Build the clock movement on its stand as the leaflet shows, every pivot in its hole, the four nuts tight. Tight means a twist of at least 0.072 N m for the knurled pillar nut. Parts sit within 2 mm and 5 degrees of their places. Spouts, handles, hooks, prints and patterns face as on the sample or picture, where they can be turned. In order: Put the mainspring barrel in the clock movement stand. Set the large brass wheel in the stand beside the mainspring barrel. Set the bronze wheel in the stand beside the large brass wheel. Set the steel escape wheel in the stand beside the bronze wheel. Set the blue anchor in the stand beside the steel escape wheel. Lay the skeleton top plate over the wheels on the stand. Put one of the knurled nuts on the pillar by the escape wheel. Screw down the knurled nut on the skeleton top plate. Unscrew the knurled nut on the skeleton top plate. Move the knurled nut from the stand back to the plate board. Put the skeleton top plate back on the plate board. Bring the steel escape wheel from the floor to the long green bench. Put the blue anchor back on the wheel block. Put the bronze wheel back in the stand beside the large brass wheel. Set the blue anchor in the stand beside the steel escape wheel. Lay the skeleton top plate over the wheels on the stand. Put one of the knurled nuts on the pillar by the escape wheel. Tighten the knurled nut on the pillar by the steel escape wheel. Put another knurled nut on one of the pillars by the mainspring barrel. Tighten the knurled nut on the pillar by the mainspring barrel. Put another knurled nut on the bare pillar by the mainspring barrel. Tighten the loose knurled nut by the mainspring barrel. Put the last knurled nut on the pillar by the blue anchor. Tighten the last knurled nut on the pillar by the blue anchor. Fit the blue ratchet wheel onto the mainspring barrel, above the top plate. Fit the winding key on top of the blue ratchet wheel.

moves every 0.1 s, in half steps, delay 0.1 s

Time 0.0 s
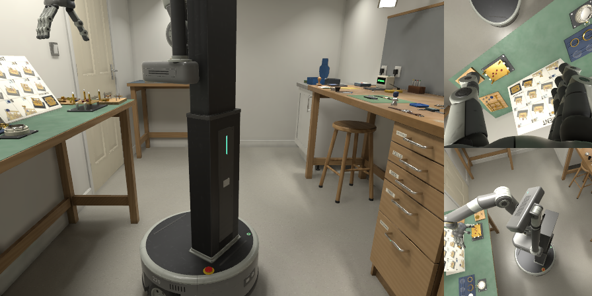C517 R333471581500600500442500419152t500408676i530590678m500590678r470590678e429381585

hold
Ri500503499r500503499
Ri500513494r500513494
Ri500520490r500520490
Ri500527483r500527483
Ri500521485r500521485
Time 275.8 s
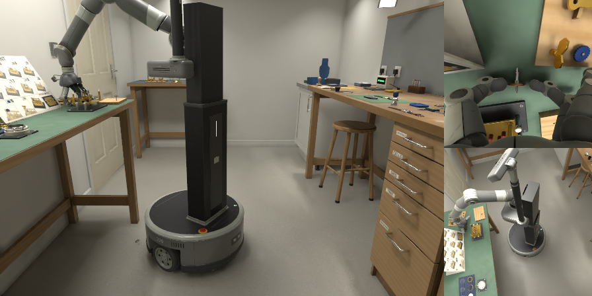C517 R296556648499600507518493598037t500469657i530624657m500529660r470625657e367419633

Rm500495500
Rt500503500m500495500
Rt500498500m500499500
Rt500500498i500497502m500498498r500497503
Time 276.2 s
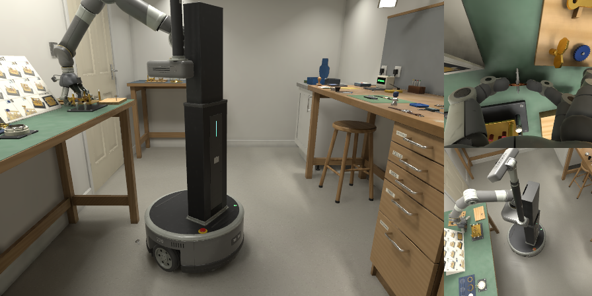C517 R296556648499600507518493598029t500472658i530624657m500525660r470625657e367419633

Rt500501499i500493506m500496498r500493506
Rt500504498i500492506m500495498r500493506
R500496500t500503499i500492506m500496499r500492506
R500494500t500504499i500492506r500492506
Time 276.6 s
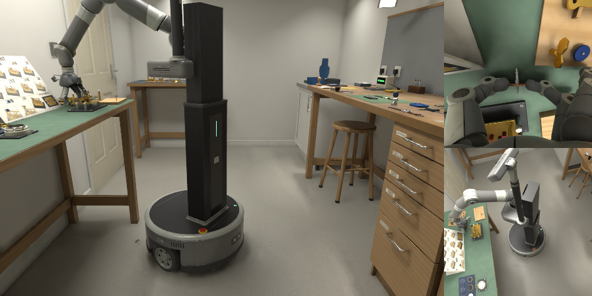C517 R296556648499600507518493598028t500472657i530617663m500524659r470618662e367419633

R501492501i500492505m500496499r500492506
R501488501i500492505r500492505
R500480500i500492505r500494504
R501474499
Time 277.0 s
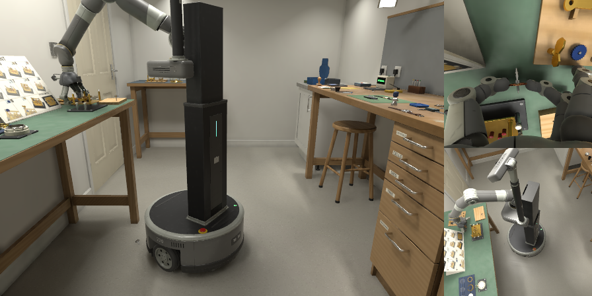C517 R296554648499600507518493598028t500473658i530608669m500524660r470608670e368417633

R500470500i500494504m500496499r500496502
R500468500t500502500m500497500
R500472500t500503501i500522485m500497502r500519486
R500484500t500504501m500497502
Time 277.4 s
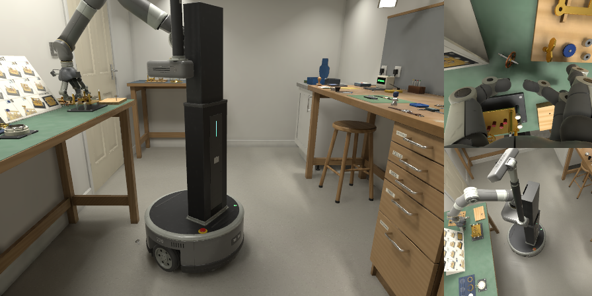C517 R296548648499600507519493598020t500475657i530602673m500519659r470604672e371413633

Rt500504501m500496501
Rt500504500m500495500
R500500500t500504500m500495500
Rt500504500m500495500
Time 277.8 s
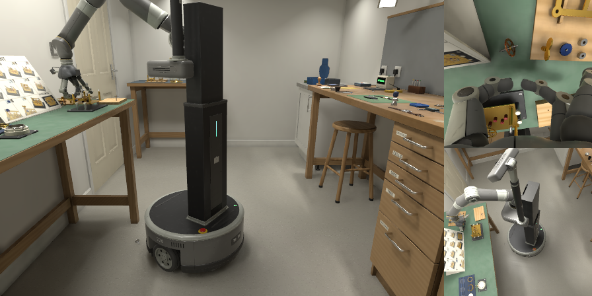C517 R296546648499600507518493598011t500480658i530624657m500514660r470624658e371413633

Rt500504500m500495500
Rt500504500m500495500
Rt500505500
Rt500505500
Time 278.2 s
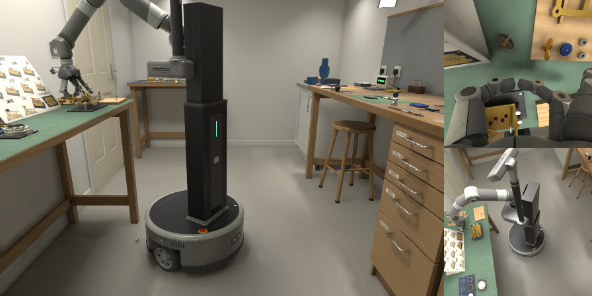C517 R296546648499600507518493598001t500484658i530624657m500508660r470624657e371413633

Rt500505500
Rt500505500
Rt500502498i500498502m500496498r500499501
Ri500494505r500496503
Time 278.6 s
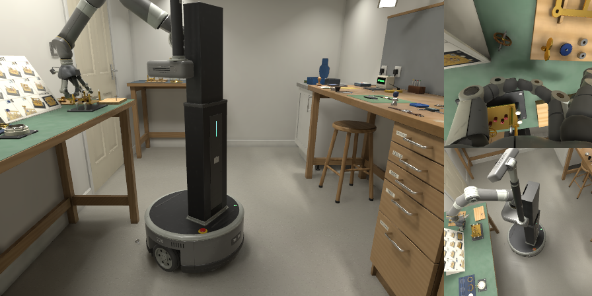C517 R296546648499600507518493598000t500488659i530625657m500508661r470624657e371413633

Rt500501498i500493506r500495504
R496496499501490504500t500500499i500496503m500499499r500498502
R490494498504480510500t500496499i500502498m500505499r500502498
R489492497504476513500t500493500i500506495m500510500r500504496
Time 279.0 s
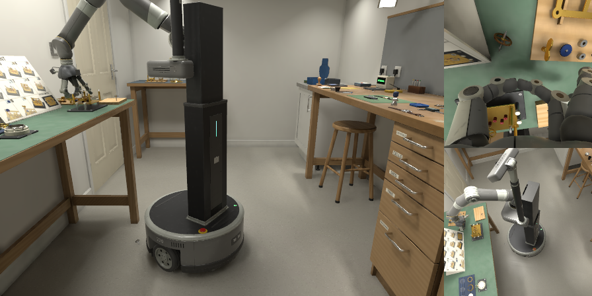C517 R295546648497600508513493599000t500487658i530618662m500508660r470621660e372412633

R490492496505474514500i500506495
R492492497507472513500
R492494497505472511500
R492494497504474513500
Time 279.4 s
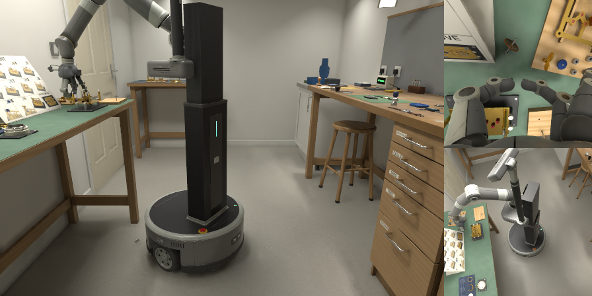C517 R293544647485598510493489599012t500481658i530625657m500517660r470624657e375408633

R492496500505474514500
R493496498505474514500
R494496497505474514500
R493498498504474513500
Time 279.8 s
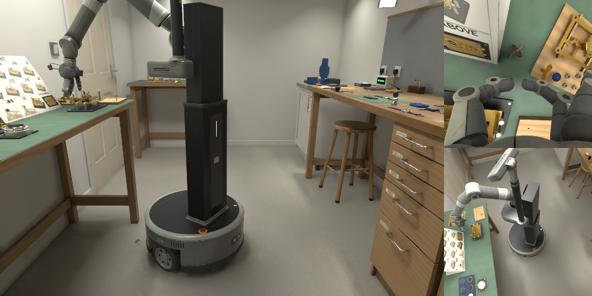C517 R291543647473596510475483595013t500481658i530625657m500517660r470624657e377405635

R493498498504474513500
R493500501507474513500
R493500498507474513500
R493502498504474513500
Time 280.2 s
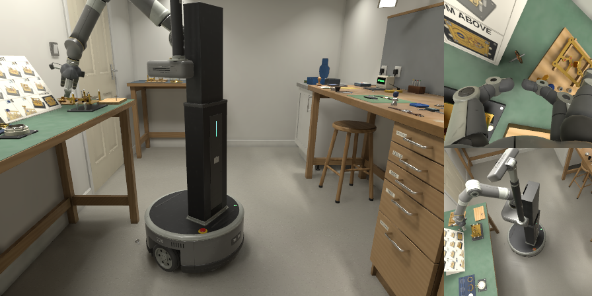C517 R289543646462592507458476587013t500481658i530625657m500517660r470624657e378403638

R493504498504474513500
R493502501504474513500
R493504498504474513500
R492504500504472513500
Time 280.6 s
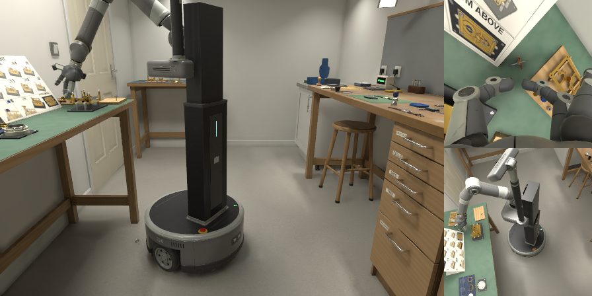C517 R287544646453588502444468576013t500481658i530625657m500517660r470624657e378403645

R492506500504472513500
R490506498504474513500
R490508498504474513500
R490508498504474513500
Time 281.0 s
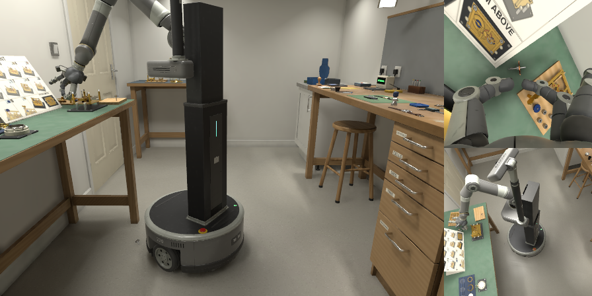C517 R284545645445583494433459562013t500481658i530625657m500517660r470624657e376405653

R489506500504478513500
R492504500501486507500
hold
hold
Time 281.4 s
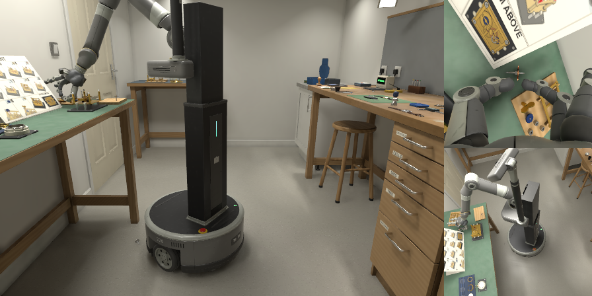C517 R282546645440580488428453551013t500481658i530625657m500517660r470624657e375407659

hold
R492510500501500501500
R483522500
R482524498
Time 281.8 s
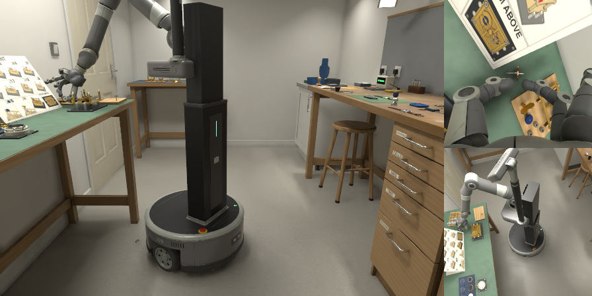C517 R281548645440579489428453551013t500481658i530625657m500517660r470624657e373409658

R484522498
R487518498
R489514500
R494508500
